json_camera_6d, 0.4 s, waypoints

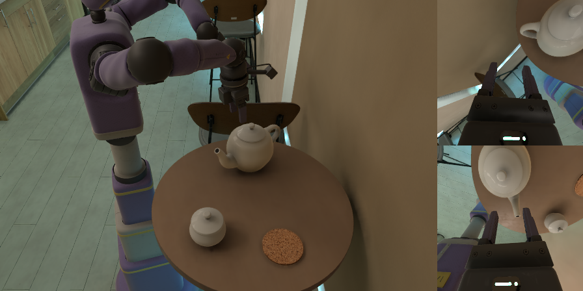R 51 -86 882, 12 71 70, 44 59 -68, 42. L 86 -204 1023, 67 70 26, -69 71 -14, 43. Camera 1818, 0 -76 -65
{"right": {"position": [0.051, -0.086, 0.882], "rotation": [0.891, -0.387, 0.238, 0.438, 0.591, -0.677], "gripper": 0.042}, "left": {"position": [0.086, -0.204, 1.023], "rotation": [0.283, 0.088, -0.955, -0.689, 0.712, -0.138], "gripper": 0.043}}

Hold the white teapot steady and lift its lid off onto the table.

{"right": {"position": [0.072, -0.089, 0.904], "rotation": [0.856, -0.457, 0.242, 0.490, 0.566, -0.663], "gripper": 0.042}, "left": {"position": [0.107, -0.165, 1.033], "rotation": [-0.151, 0.167, -0.974, -0.710, 0.668, 0.224], "gripper": 0.043}}
